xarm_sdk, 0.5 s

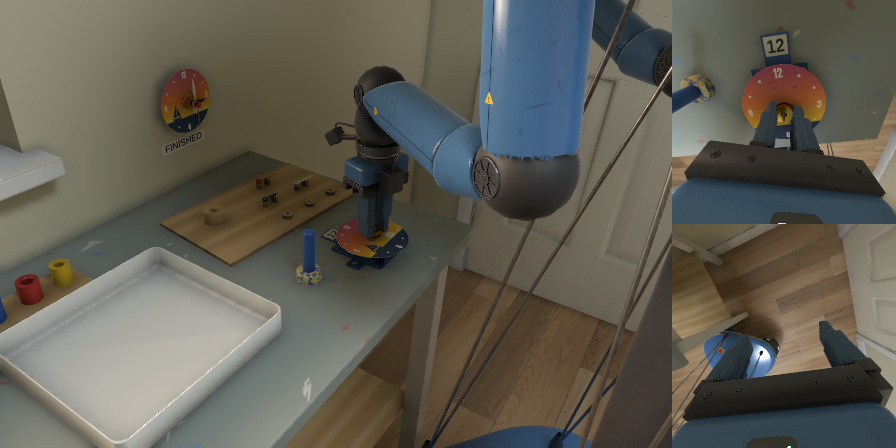R 546 -240 147, 16 5 -99, 43 -90 3, 94. L 310 224 51, -1 0 -100, 30 -95 0, 23. Base. Camera -411 560 544, 80 -30 -53, -34 -94 2
right.set_servo_cartesian([545.6, -239.5, 147.4, 178.5, -9.7, 25.5])
right.set_gripper_position(850)
left.set_servo_cartesian([310.1, 224.1, 51.0, -179.9, 0.4, 17.7])
left.set_gripper_position(205)
base.move(0.0, 0.0, 0.0)

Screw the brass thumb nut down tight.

right.set_servo_cartesian([545.7, -239.6, 147.3, 178.5, -9.7, 25.5])
left.set_servo_cartesian([309.9, 223.8, 51.6, -180.1, 0.4, 31.8])
left.set_gripper_position(340)
base.move(-0.1, 0.1, 0.0)
